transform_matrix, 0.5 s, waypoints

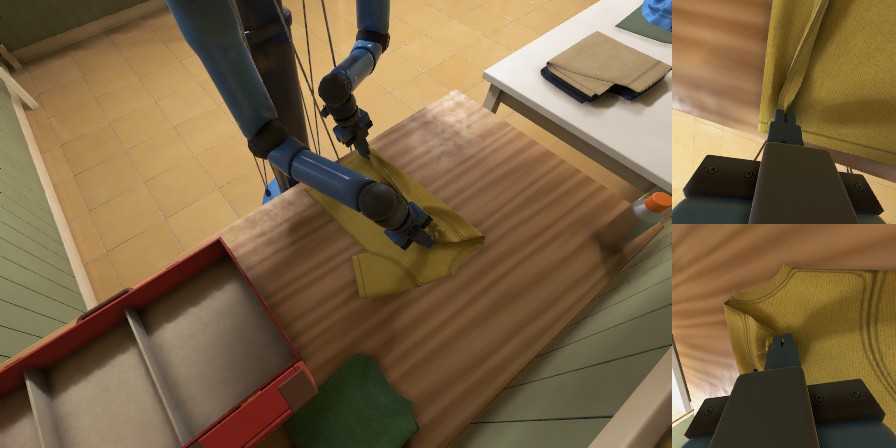R 577 -39 827, 37 46 -81, 0 -87 -49, 2. L 257 48 826, 25 24 -94, 0 -97 -24, 2. Base. Camera 755 -438 1574, -42 30 -86, 65 76 -5
right matrix: 0.929 -0.001 0.371 0.577 -0.184 -0.869 0.458 -0.039 0.322 -0.494 -0.808 0.827; gripper: 0.002
left matrix: 0.968 -0.002 0.252 0.257 -0.064 -0.970 0.235 0.048 0.244 -0.244 -0.939 0.826; gripper: 0.002
base: 0.000 0.000 0.000

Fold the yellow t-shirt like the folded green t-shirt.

right matrix: 0.927 0.002 0.375 0.577 -0.115 -0.950 0.290 -0.040 0.357 -0.312 -0.880 0.832; gripper: 0.028
left matrix: 0.971 0.002 0.238 0.257 -0.032 -0.990 0.138 0.045 0.236 -0.141 -0.961 0.828; gripper: 0.028
